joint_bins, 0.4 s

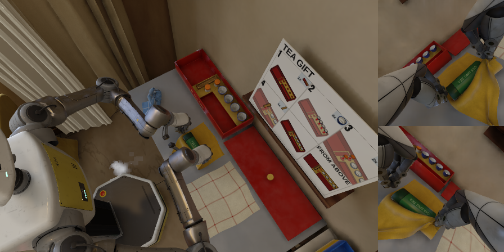R joints 53 42 -72 120 31 -84 81, 577 -78 93, -11 -1 -99, 99 11 -11, 0, tips 18 46 136, 23 58 137, 6 55 137, -11 52 131. L joints 40 35 -57 120 25 -93 68, 571 85 91, -11 1 -99, -99 10 11, 0, tips 17 -42 135, 25 -53 135, 6 -55 135, -11 -55 131. Torso joints 760. Base. Camera 448 -347 1169, 14 37 -92, 88 -48 -6

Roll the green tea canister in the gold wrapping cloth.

132 125 131 115 139 133 120 0 128 128 128 128 128 128 128 128 128 128 128 128 134 126 132 115 138 132 122 0 128 126 128 127 130 128 128 128 128 128 128 128 128 128 128 128
